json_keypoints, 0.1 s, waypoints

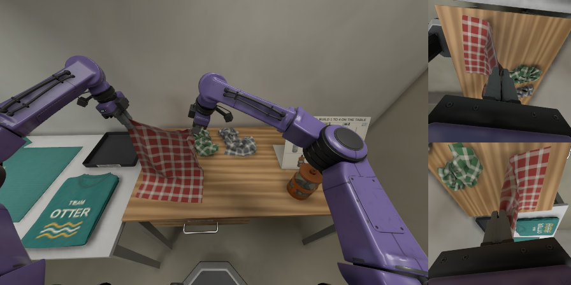R 571 74 1172, 19 33 -93, -98 5 -18, 2. L 592 342 1184, 7 -18 -98, 99 -7 8, 6. Base. Head 0 45. Camera 131 0 1544, 71 0 -71, 0 -100 0
{"right": {"points": [548.3, 34.5, 1283.6, 581.7, 73.2, 1174.5, 560.3, 74.3, 1170.5]}, "left": {"points": [583.3, 363.3, 1301.9, 604.8, 340.8, 1185.3, 578.5, 342.5, 1183.1]}, "base": [0.0, 0.0, 0.000], "head": [0.001, 0.787]}

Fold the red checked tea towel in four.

{"right": {"points": [566.7, 38.3, 1256.4, 598.3, 77.5, 1147.0, 577.2, 78.4, 1143.3]}, "left": {"points": [609.0, 366.2, 1274.7, 627.8, 344.4, 1157.8, 607.8, 345.3, 1156.1]}, "head": [0.019, 0.780]}
